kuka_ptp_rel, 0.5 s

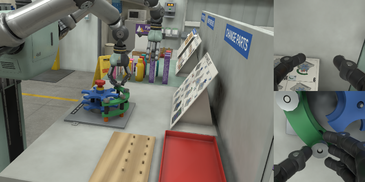R joints 122 -7 -110 92 -65 30 -5, 449 111 120, 0 0 -100, -96 -27 0, 22, tips 0 -20 144, 23 14 146, 0 20 147, -23 14 145. L joints 136 32 -139 83 -75 40 39, 589 327 214, 0 -1 -100, 0 100 -1, 41, tips 0 30 145, 23 -102 129, 0 -28 146, -23 -100 131. Torso joints 673. Base. Camera 704 -1021 495, -13 93 -34, 98 16 6

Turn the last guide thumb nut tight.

R: PTP_REL {A1 -3.79, A2 0.99, A3 4.11, A4 -0.90, A5 -5.64, A6 -3.38, A7 60.83}
R: GRIP(8.0)
R: SET_thumb({thumb_x 0.0, thumb_y -3.4, thumb_z 0.5})
R: SET_index({index_x 0.0, index_y 1.7, index_z 0.4})
R: SET_middle({middle_x 0.0, middle_y 2.0, middle_z 0.3})
R: SET_ring({ring_x 0.0, ring_y 2.6, ring_z 1.1})
L: PTP_REL {A1 -0.08, A2 0.09, A3 -0.01, A4 0.06, A5 0.09, A6 -0.09, A7 0.03}
L: GRIP(41.3)
SET_torso({t1 0.9})
